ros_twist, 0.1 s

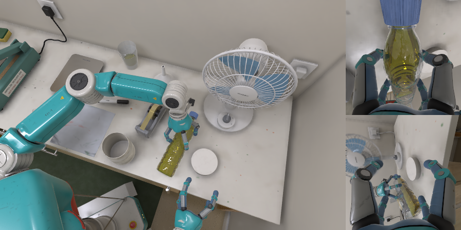R 540 -72 960, 76 57 -31, -60 42 -68, 108, tips 0 -61 123, 61 0 123, 0 61 123, -61 0 123. L 589 128 921, -2 -34 -94, 98 -21 5, 82, tips 0 48 123, 47 0 123, 0 -47 123, -50 0 123. Camera 453 -73 1660, 18 37 -91, 89 -45 -1

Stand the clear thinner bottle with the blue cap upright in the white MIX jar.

right_twist: {linear: {x: 0.000, y: 0.000, z: 0.000}, angular: {x: 0.00, y: 0.00, z: 0.00}}
right_gripper: {position: 0.108}
right_thumb: {thumb_x: 0.000, thumb_y: 0.000, thumb_z: 0.000}
right_index: {index_x: 0.000, index_y: 0.000, index_z: 0.000}
right_middle: {middle_x: 0.000, middle_y: 0.000, middle_z: 0.000}
right_ring: {ring_x: 0.000, ring_y: 0.000, ring_z: 0.000}
left_twist: {linear: {x: -0.006, y: 0.005, z: 0.189}, angular: {x: 0.20, y: -0.25, z: -0.06}}
left_gripper: {position: 0.067}
left_thumb: {thumb_x: 0.000, thumb_y: 0.000, thumb_z: 0.000}
left_index: {index_x: 0.000, index_y: 0.000, index_z: 0.000}
left_middle: {middle_x: 0.000, middle_y: 0.000, middle_z: 0.000}
left_ring: {ring_x: 0.000, ring_y: 0.000, ring_z: 0.000}
